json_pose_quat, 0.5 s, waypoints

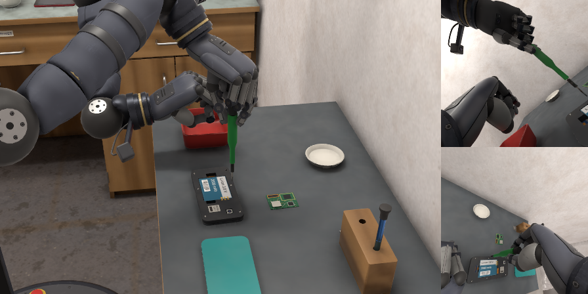R 472 -88 1024, -1 -13 -99, 97 -23 2, 3, tips 16 34 124, 16 59 125, 6 45 63, -10 43 56, -22 42 50. L 455 32 963, 82 31 -49, -51 -1 -86, 0, tips 21 -44 80, 18 -48 125, 6 -43 74, -10 -40 67, -22 -39 60. Base. Camera 509 -868 1489, -6 83 -56, 100 7 -1
{"right": {"position": [0.472, -0.088, 1.024], "rotation": [0.051, 0.782, 0.620, -0.045], "gripper": 0.003, "thumb": [0.016, 0.034, 0.124], "index": [0.016, 0.059, 0.125], "middle": [0.006, 0.045, 0.063], "ring": [-0.010, 0.043, 0.056], "little": [-0.022, 0.042, 0.050]}, "left": {"position": [0.455, 0.032, 0.963], "rotation": [0.438, -0.666, 0.549, -0.251], "gripper": 0.000, "thumb": [0.021, -0.044, 0.080], "index": [0.018, -0.048, 0.125], "middle": [0.006, -0.043, 0.074], "ring": [-0.010, -0.040, 0.067], "little": [-0.022, -0.039, 0.060]}, "base": [0.000, 0.000, 0.000]}

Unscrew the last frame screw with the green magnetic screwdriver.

{"right": {"position": [0.471, -0.089, 1.022], "rotation": [0.050, 0.828, 0.555, -0.054], "gripper": 0.000, "thumb": [0.018, 0.053, 0.118], "index": [0.019, 0.041, 0.118], "ring": [-0.011, 0.042, 0.056]}, "left": {"position": [0.455, 0.031, 0.962], "index": [0.017, -0.048, 0.124], "middle": [0.006, -0.043, 0.075]}}
